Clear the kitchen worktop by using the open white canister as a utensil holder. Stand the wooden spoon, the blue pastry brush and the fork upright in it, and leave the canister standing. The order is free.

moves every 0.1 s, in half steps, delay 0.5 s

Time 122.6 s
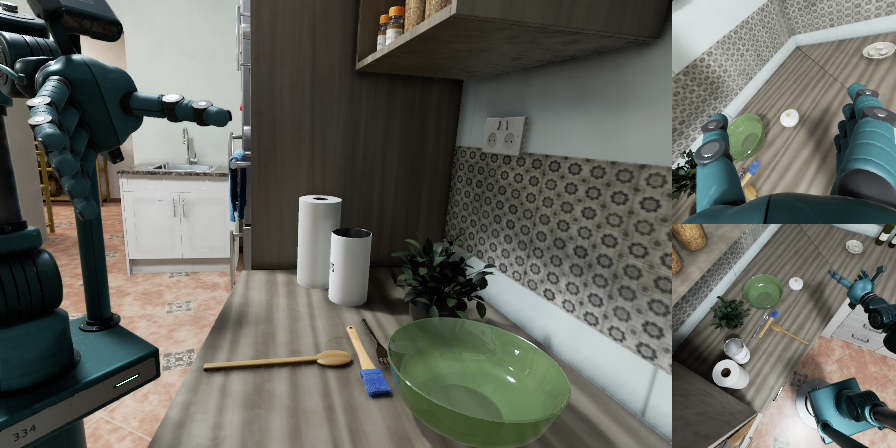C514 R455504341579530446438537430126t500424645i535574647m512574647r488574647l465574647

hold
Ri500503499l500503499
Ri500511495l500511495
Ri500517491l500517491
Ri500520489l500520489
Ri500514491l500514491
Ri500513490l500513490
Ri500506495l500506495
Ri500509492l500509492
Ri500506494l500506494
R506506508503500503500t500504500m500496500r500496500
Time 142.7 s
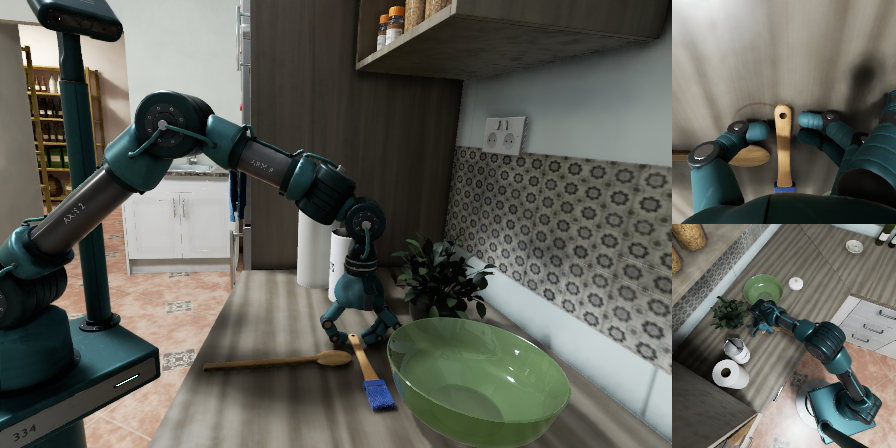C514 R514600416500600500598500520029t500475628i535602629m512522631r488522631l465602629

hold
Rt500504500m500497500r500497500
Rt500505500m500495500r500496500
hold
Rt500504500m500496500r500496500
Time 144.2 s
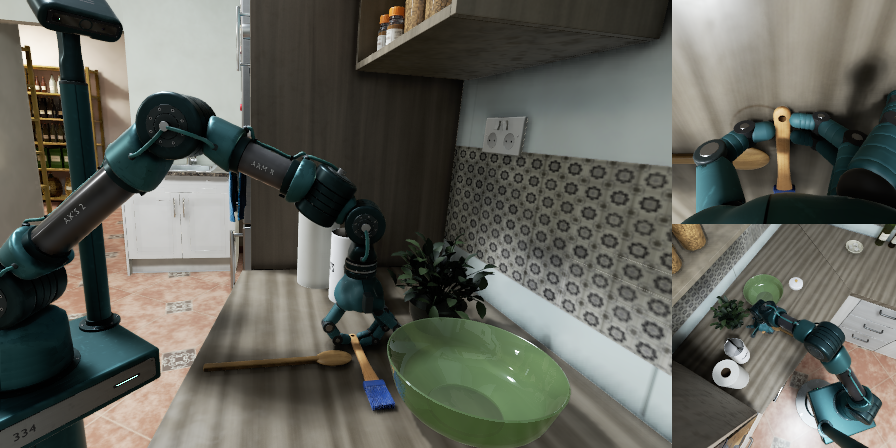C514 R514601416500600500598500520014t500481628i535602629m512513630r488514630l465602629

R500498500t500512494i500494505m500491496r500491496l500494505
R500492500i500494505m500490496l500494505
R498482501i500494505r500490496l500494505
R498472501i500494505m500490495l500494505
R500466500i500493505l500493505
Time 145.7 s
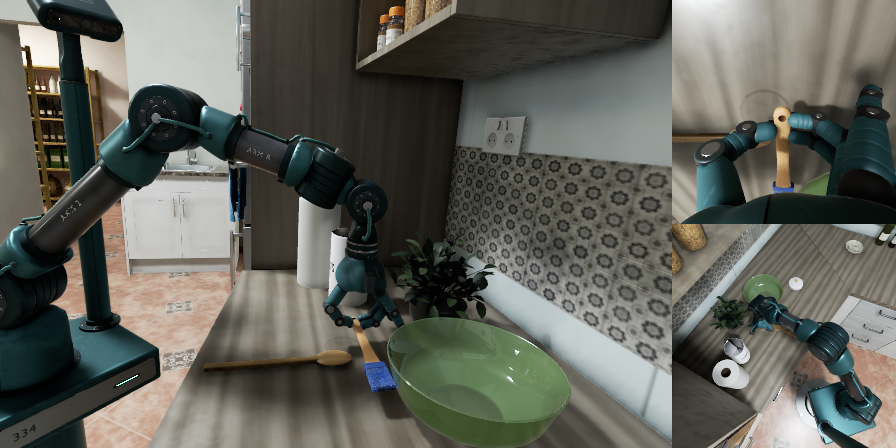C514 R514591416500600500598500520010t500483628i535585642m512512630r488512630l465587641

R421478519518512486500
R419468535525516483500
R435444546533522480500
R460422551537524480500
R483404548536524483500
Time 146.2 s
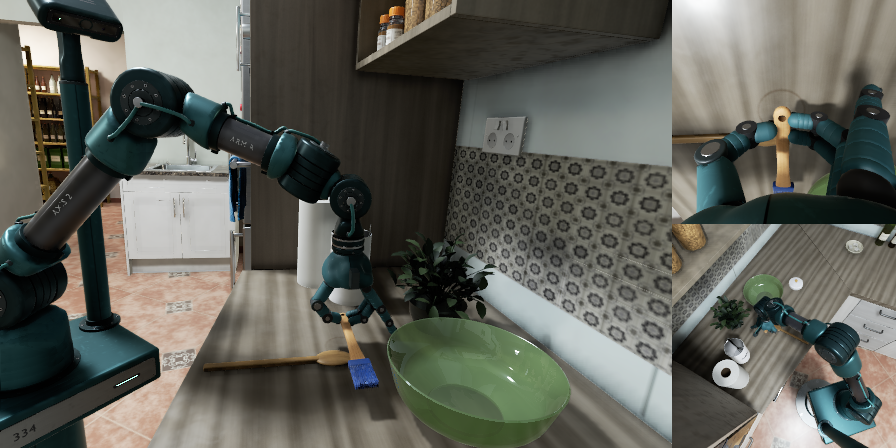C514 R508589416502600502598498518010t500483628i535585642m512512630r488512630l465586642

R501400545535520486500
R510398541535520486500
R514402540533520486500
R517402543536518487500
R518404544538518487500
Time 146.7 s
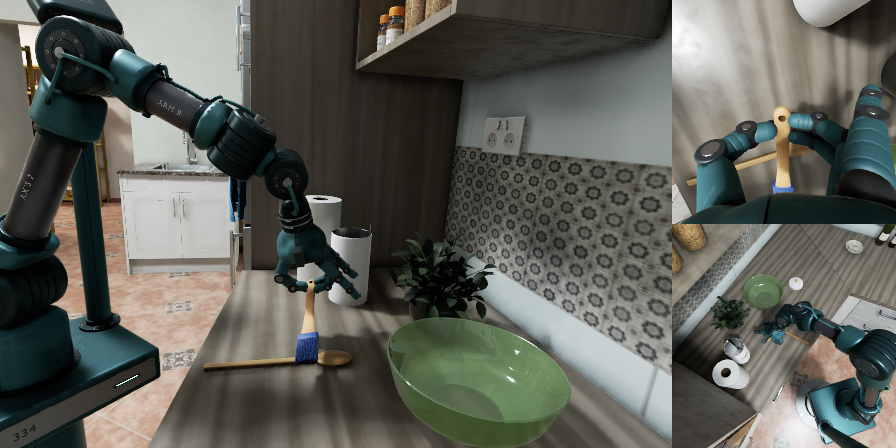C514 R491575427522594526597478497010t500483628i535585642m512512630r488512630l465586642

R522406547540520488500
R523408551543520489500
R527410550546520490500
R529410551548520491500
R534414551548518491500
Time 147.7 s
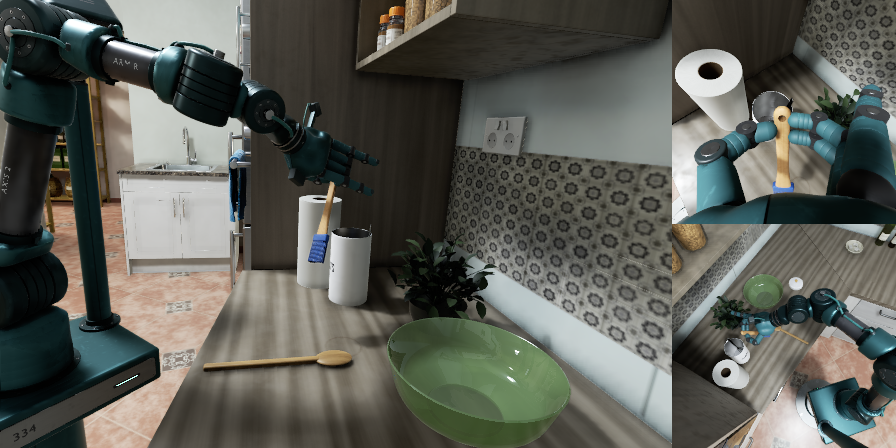C514 R500526451555554563582479447010t500483628i535585642m512512630r488512630l465586642

R526488532527510493500
R518498523519506494500
hold
R502500504504502498500
hold
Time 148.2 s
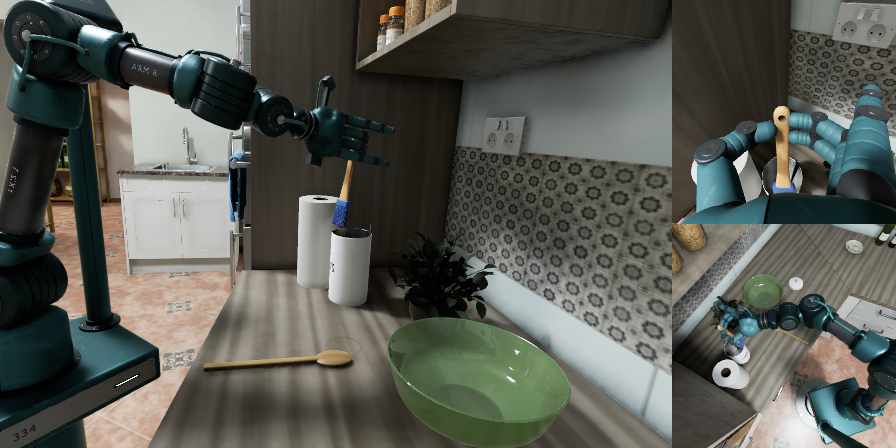C514 R512506466569520569571500429010t500483628i535585642m512512630r488512630l465586642

hold
R500520500
R500538500
R500552500
R500558500
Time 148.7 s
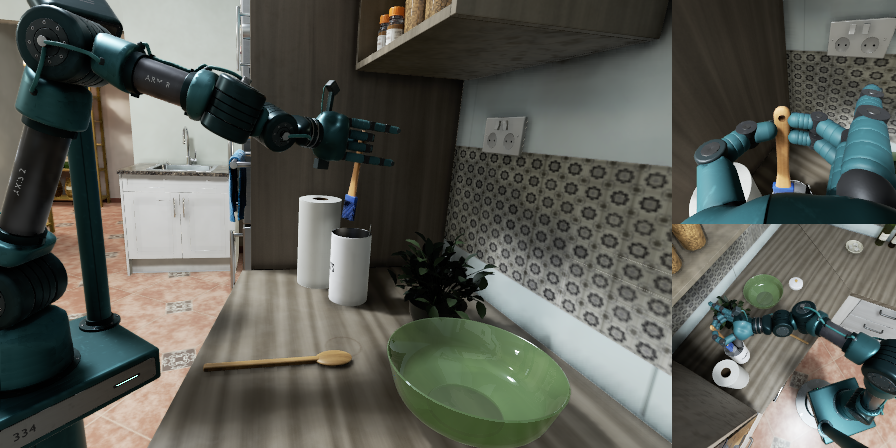C514 R515505470572509568568506427010t500483628i535586642m512512630r488512630l465586642

R500570500
R498576501
R498584501
R498584501
R500582500
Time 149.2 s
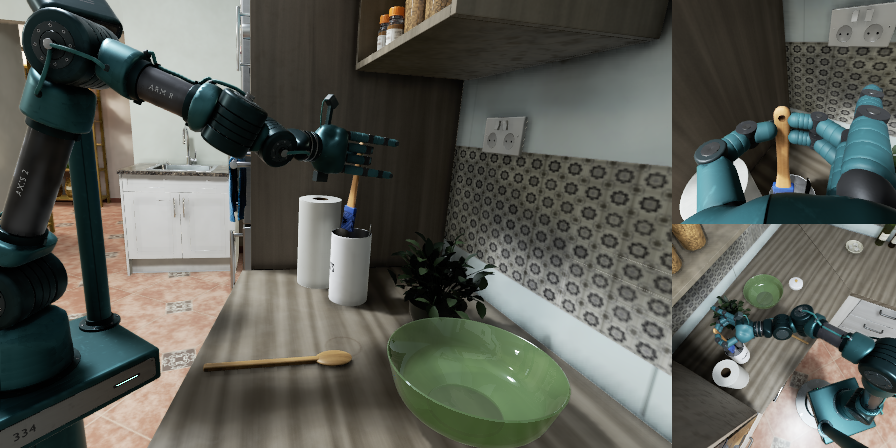C514 R515514470573509568568506427010t500483628i535586642m512512630r488512630l465586642

R498572501
R498562501
R499552503
R501542502
R500534500
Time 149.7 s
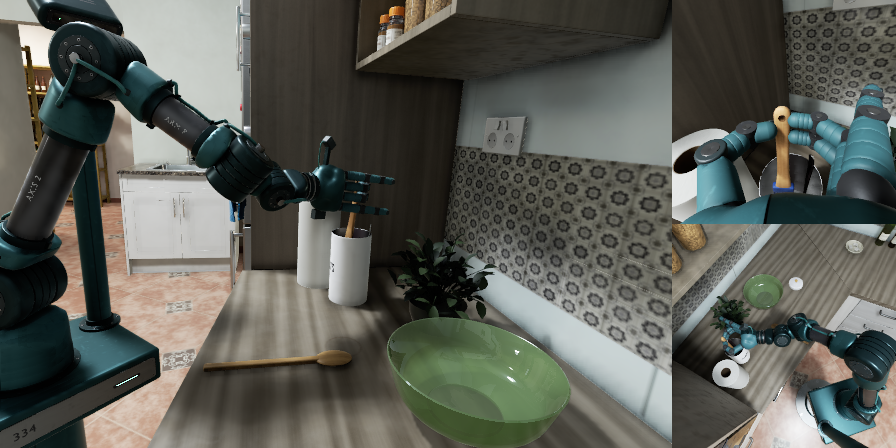C514 R514534470573509568568506427010t500483628i535586642m512512630r488512630l465586642

R500524500
R498514501
hold
R500502500
hold
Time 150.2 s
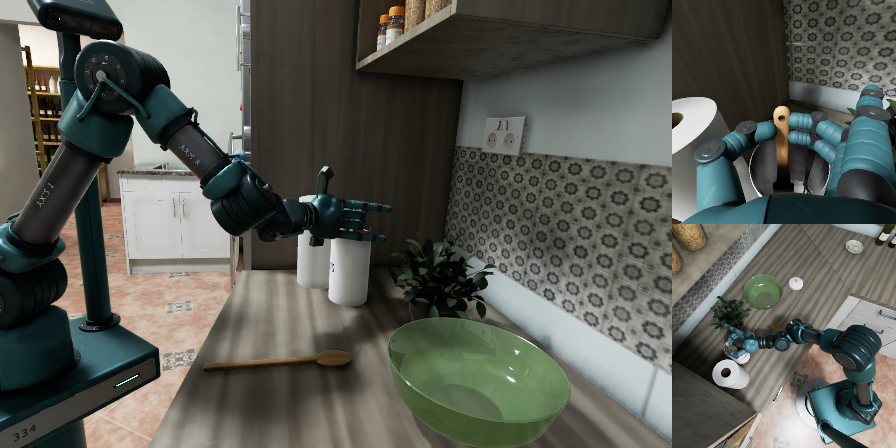C514 R514549471573509568568506427010t500483628i535586642m512512630r488512630l465586642

hold
Rt500509496m500492496r500492496
Rt500503499i500501500m500497499r500497499
R499498498t500499500m500501500r500501500
R499496498
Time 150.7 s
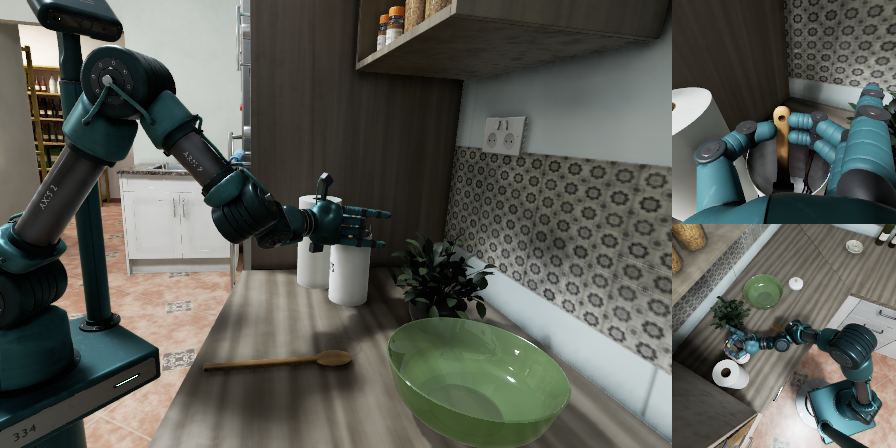C514 R514551471573509568568506427010t500483628i535586642m512512630r488512630l465586642

Rt500499499r500501500
R500498500t500499499i500499501m500501500r500501500
R497496499t500497499i500499501m500504500r500504500l500501499
R497494497t500493501i500506496m500509500r500508500l500506496
R493486494t500491501i500511492m500511500r500510500l500509494
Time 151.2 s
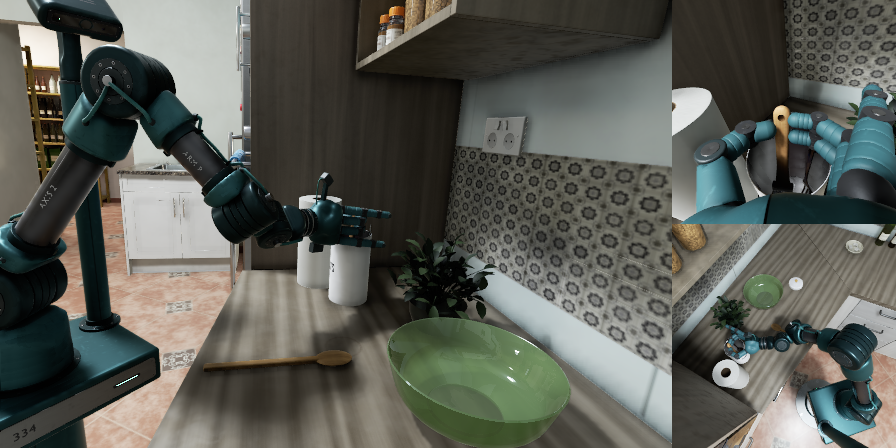C514 R514551471573509568568506427012t500482629i535586642m512512630r488512630l465586642

R490478491499500503500t500489501i500509493m500512500r500511500l500511492
R478472488493502509500t500488500i500506495m500512500r500512500l500509493
R465474484485506517500t500487505i500510492m500512504r500512504l500505496
R457492474474514526500t500491504l500505496
R457516464467522535500
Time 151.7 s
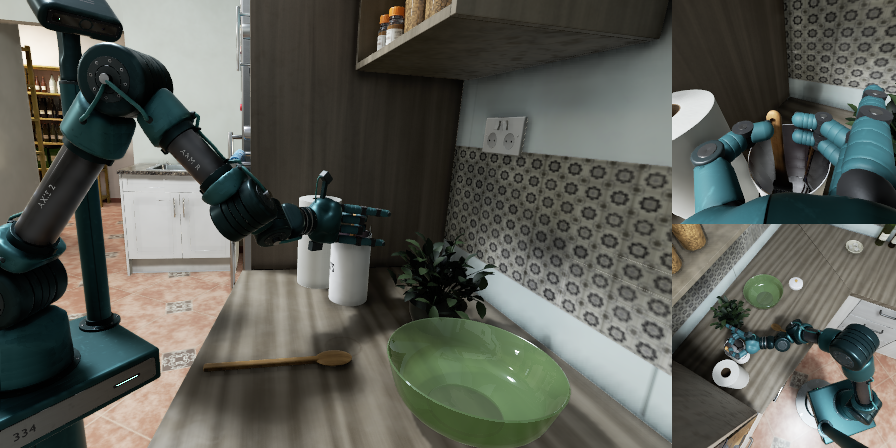C514 R513550470573509568568506427018t500480628i535587641m512516630r488517631l465587641

R458530450465528540500i500504496l500504496
R464538439462532544500i500502498l500504497
R472540432461530546500t500499500
R482540430461528548500l500504496
R490544422464526549500i500501499l500502498
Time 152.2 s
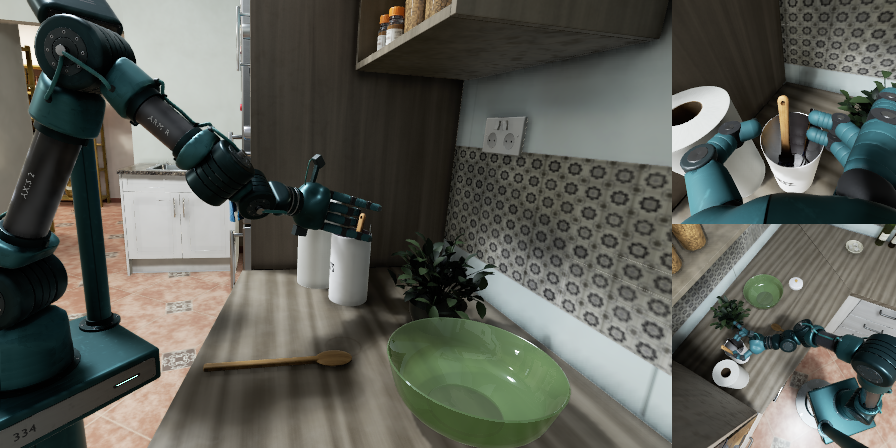C514 R505547465574529561562506422051t500465632i535599632m512534634r488534634l465598633

R496550415469524545500
R502554410478520535500
R503558406484518530500
R499556403489514526500
R497554402494512526500
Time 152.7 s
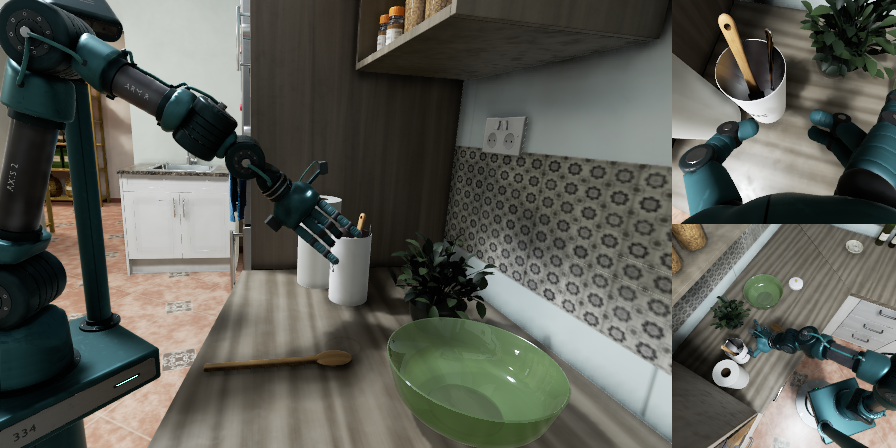C514 R498557448565572526539498408054t500463633i535602630m512535634r488535635l465602630

R498552401496510532500
R504548405497510540500
R524542421497506546500
R540536440497504546500
R538540467497502536500
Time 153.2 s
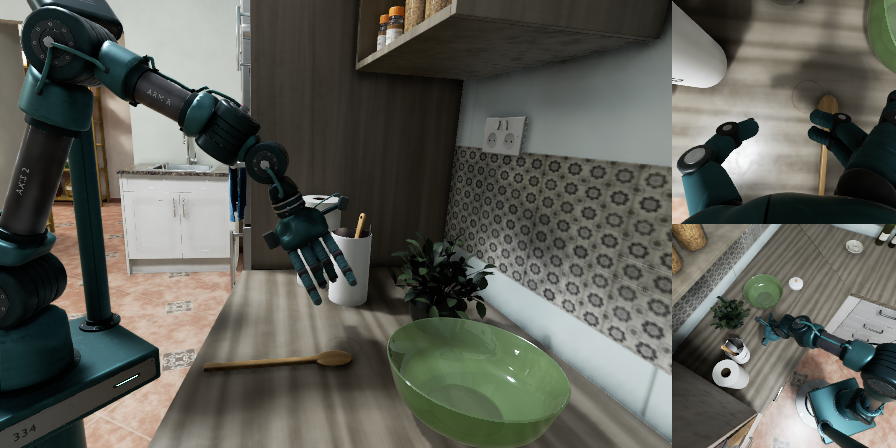C514 R497572422542590504524493403054t500463632i535602629m512535634r488535635l465603629

R523546488498500520500
R510538498499498509500
R504526500
R502510499
R500504500
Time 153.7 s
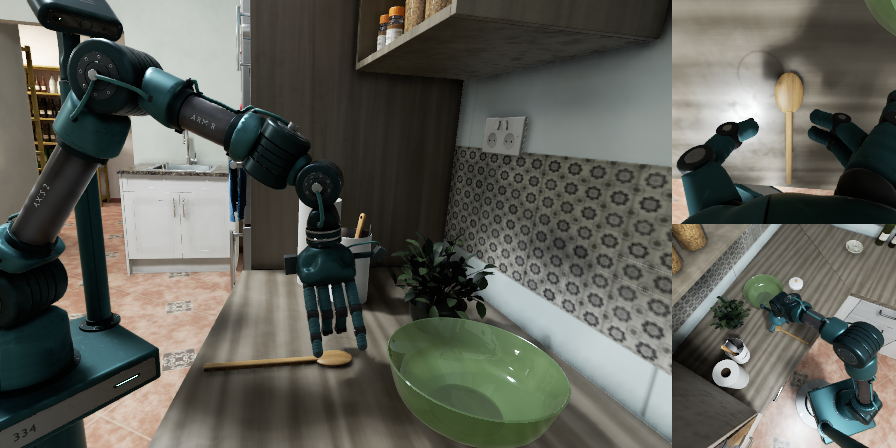C514 R500582403510600501520499402054t500463632i535602629m512535634r488535635l465603629

R498500501
hold
R500502500
R502510499500502500500
R504520498
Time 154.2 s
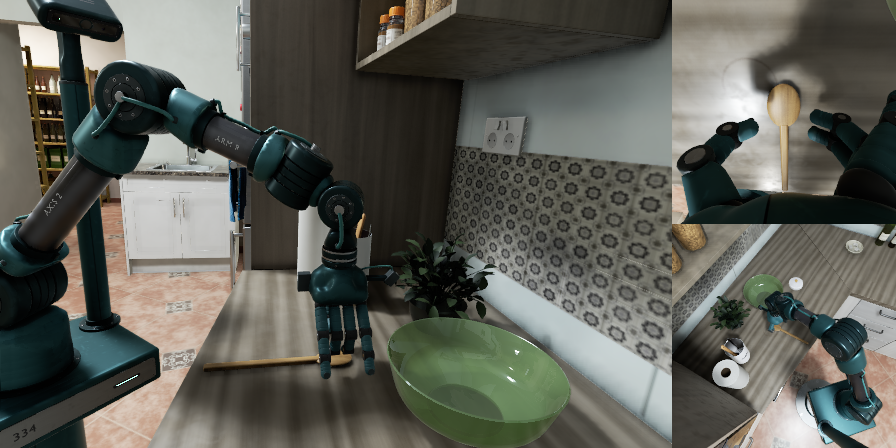C514 R503590401500600500520500402054t500463632i535602629m512535634r488535635l465603629

R506526500
R504526500
R502524499
R500520500
R500518500
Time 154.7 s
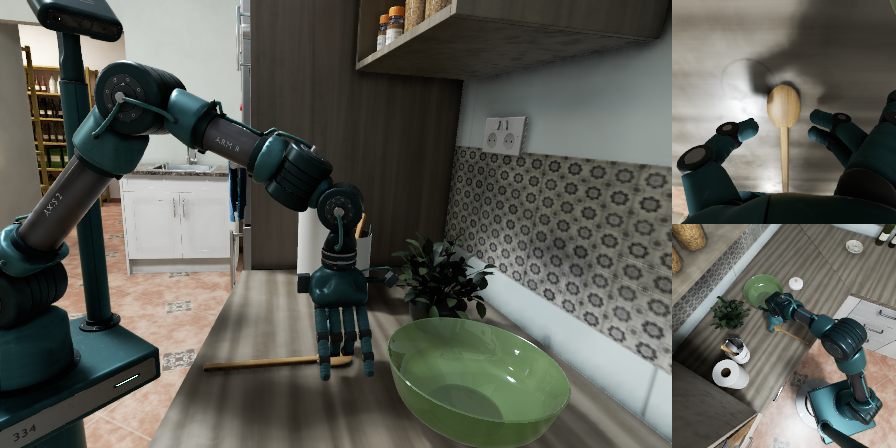C514 R503592401500600500520500402054t500463632i535602629m512535634r488535635l465603629

R500514500
R500510500
R500506500
hold
hold
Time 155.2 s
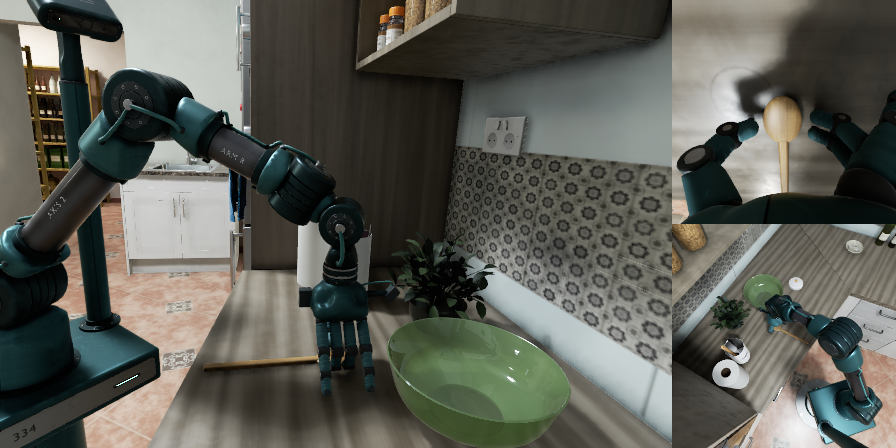C514 R504598401500600500519500402054t500463632i535602629m512535634r488535635l465603629

Rt500504496m500497496r500497496
Rt500505496m500495496r500495496
hold
Rm500496499r500496499
Rt500502500m500495500r500495500
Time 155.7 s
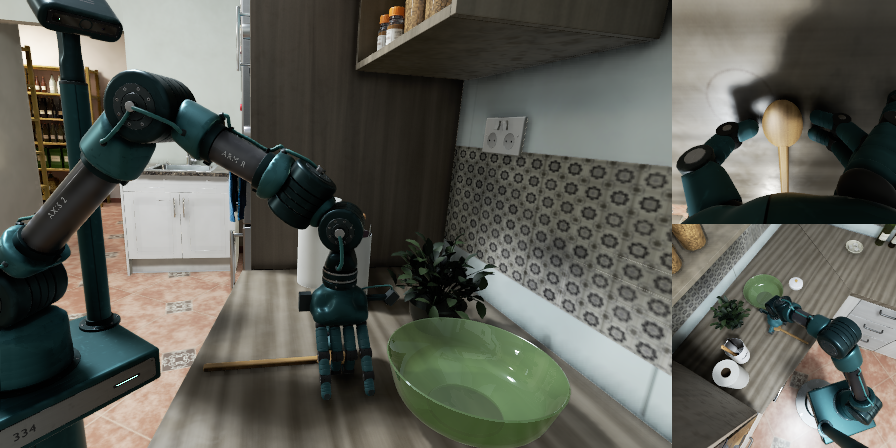C514 R504600401500600500519500402054t500463632i535602629m512535634r488535634l465603629

Rm500495500r500495500
Rt500503501m500495500r500495500
Rt500506501m500495500r500495500
Rt500502500m500495500r500500499
Rm500499500r500499500
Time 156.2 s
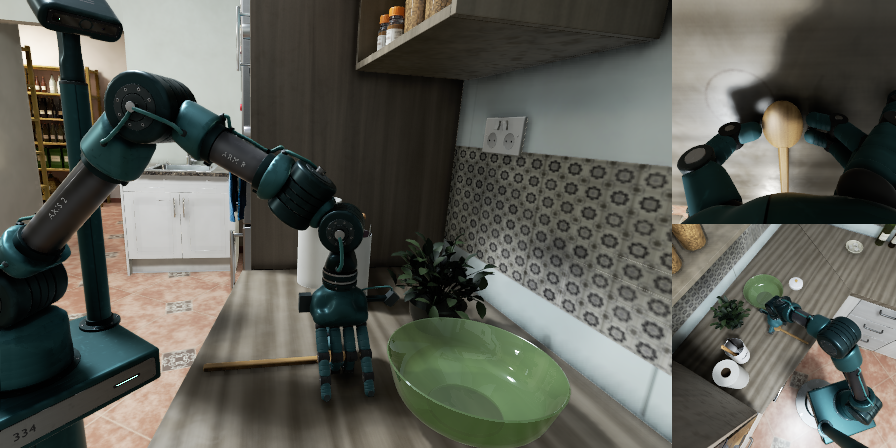C514 R504600401500600500519500402044t500467628i535602629m512529631r488529631l465603629

Rt500504499i500498502m500498499r500497499l500498502
Rt500504498i500495504r500496499l500494505
R500498500t500505499i500494505m500497499
R500492500i500494505m500497499l500494505
R500482500i500494504l500494504
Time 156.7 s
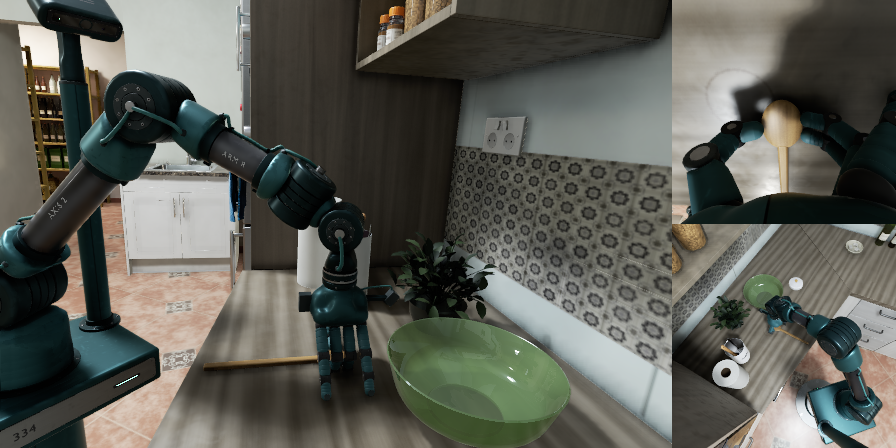C514 R504600401500600500519500402038t500469629i535602629m512524631r488526631l465603629

R500472500i500494504r500496499l500495504
R500464500
R502460499t500504498i500498502l500497502
R500468500
R500484500
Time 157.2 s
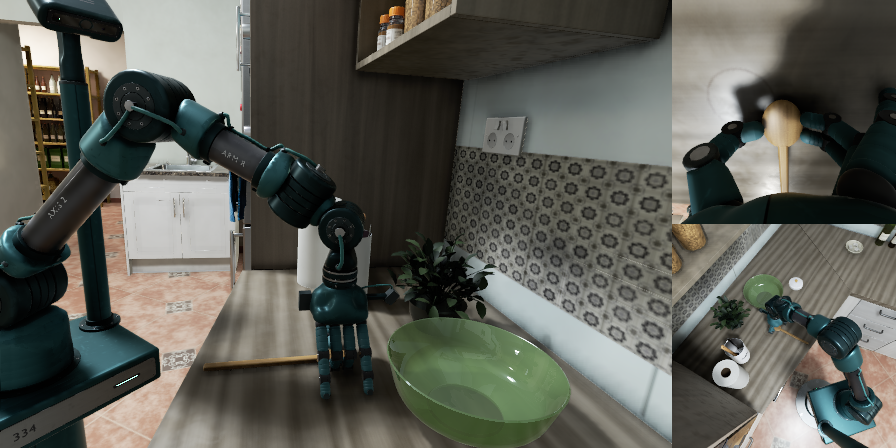C514 R504599401500600500519500402037t500469629i535597634m512524631r488525631l465597634

hold
hold
R497486499
R493468499501500497500
R486450502504500490500
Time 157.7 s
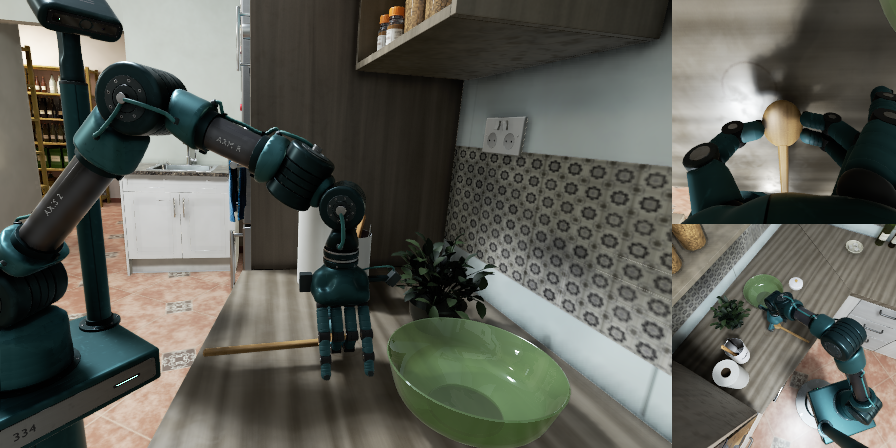C514 R504590401501600500519500402037t500470629i535592638m512524631r488525631l465591638

R477438507508498482500
R467422515512496471500
R466416527515496463500
R468410539518496460500
R477410548520494459500
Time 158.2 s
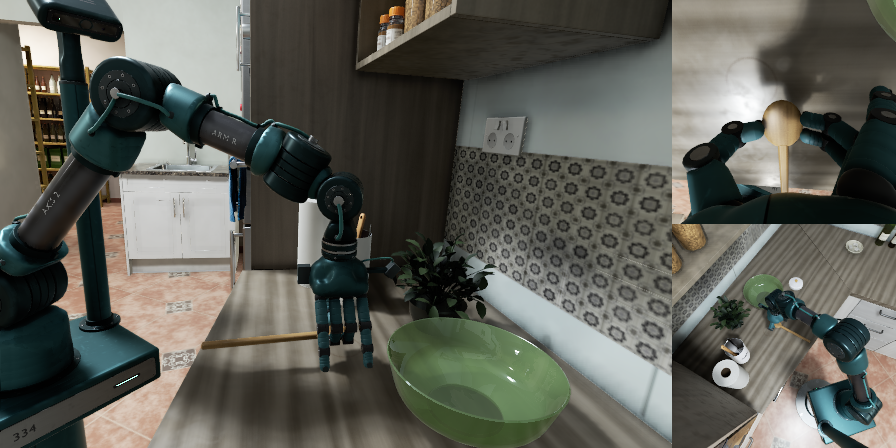C514 R503586401502600501519501402037t500470629i535591638m512524631r488525631l465591638

R489408552519492462500
R499408556517492463500
R508412555516492465500
R511412554514492466500
R513412553514492466500
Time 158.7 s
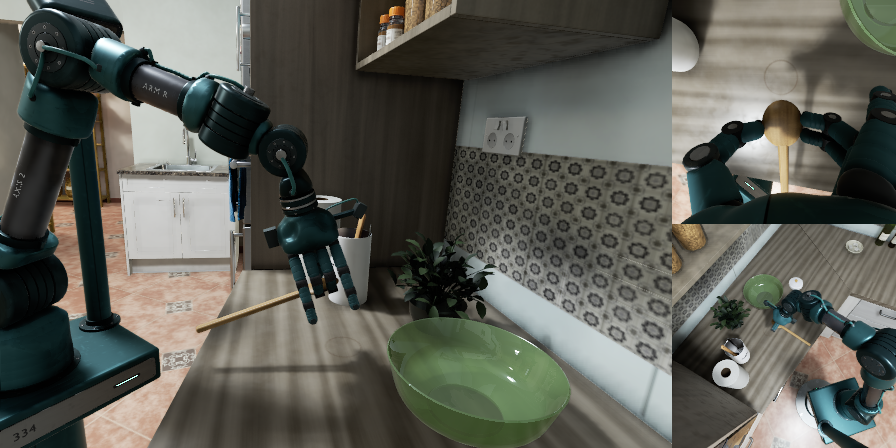C514 R496565408531594513524506403037t500470629i535591638m512524631r488525631l465591638

R511412554513490464500
R510412556515490463500
R508414555517490463500
R506414556516492461500
R504414557516492461500
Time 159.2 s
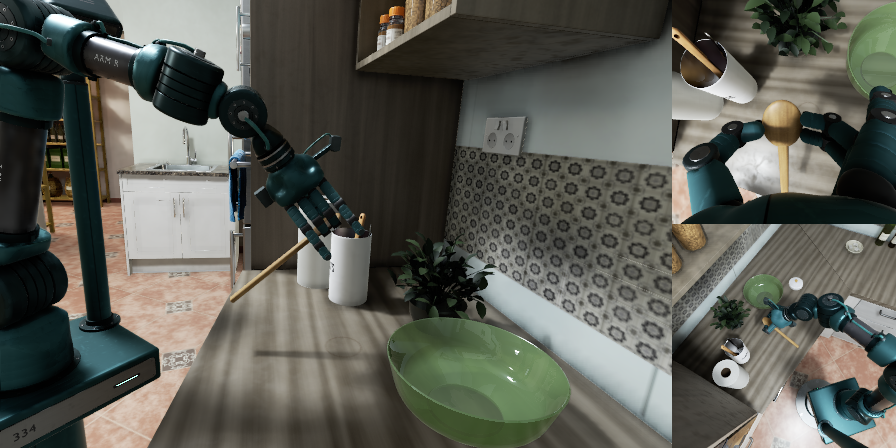C514 R497540423558576529533510406037t500470629i535591638m512524631r488525631l465591638

R505416559518492460500
R509420559517492458500
R511426563519492458500
R511440565517490458500
R513460559516490461500
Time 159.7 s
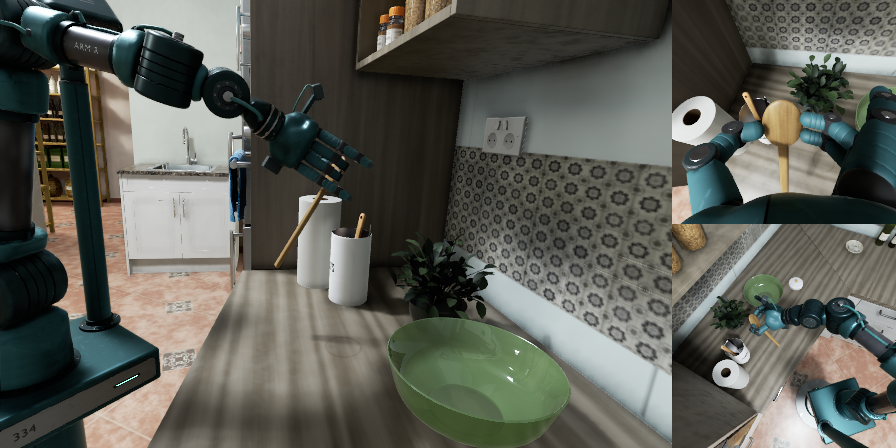C514 R500516438577548543544509411037t500470629i535591638m512524631r488525631l465591638

R514476550514492466500
R512492540512496476500
R510498529508496484500
R505502513503498490500
R502502504
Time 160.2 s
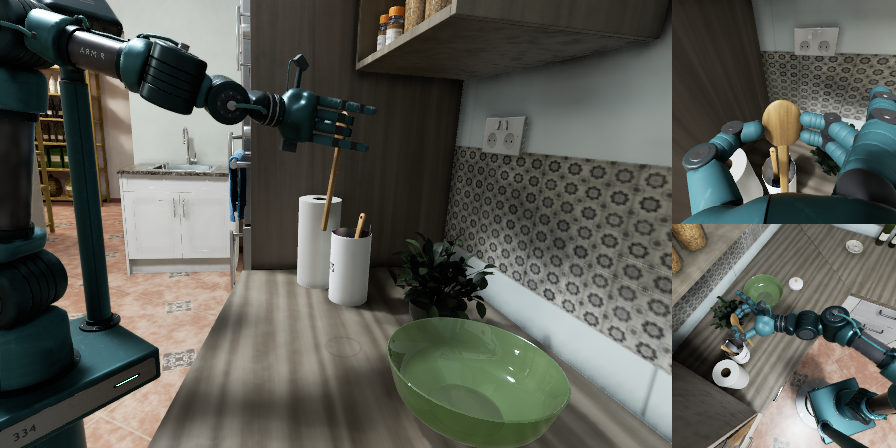C514 R503496455584510554554504416037t500470629i535591638m512524631r488525631l465591638

R498502501502500499500
hold
hold
R500518500
R500538500
